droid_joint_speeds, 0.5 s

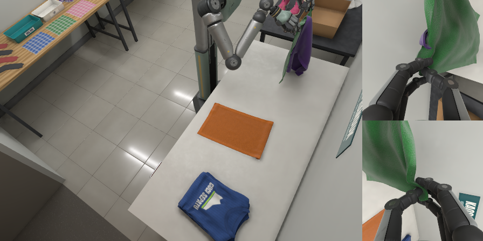R joints 38 21 -45 137 16 -106 36, 549 -68 1304, 82 9 -56, 57 -2 82, 0, tips 0 -9 143, 23 -5 144, 0 9 149, -23 -7 141. L joints 87 60 -68 139 -75 -32 154, 546 167 1298, 75 -25 -61, -62 3 -78, 0, tips 0 5 143, 23 11 141, 0 -12 149, -23 7 141. Torso joints 920. Base. Camera 751 -1327 2266, -39 37 -84, 82 55 -14

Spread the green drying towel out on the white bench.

[0.00, 0.01, -0.01, 0.00, 0.00, 0.01, 0.01, 1.00, 0.000, 0.000, 0.000, 0.000, 0.000, 0.000, 0.000, 0.000, 0.000, 0.000, 0.000, 0.000, 0.00, 0.00, -0.01, 0.00, 0.01, -0.01, 0.00, 1.00, 0.000, 0.000, 0.000, 0.000, 0.000, 0.000, 0.000, 0.000, 0.000, 0.000, 0.000, 0.000, 0.022, 0.000, 0.000, 0.000]
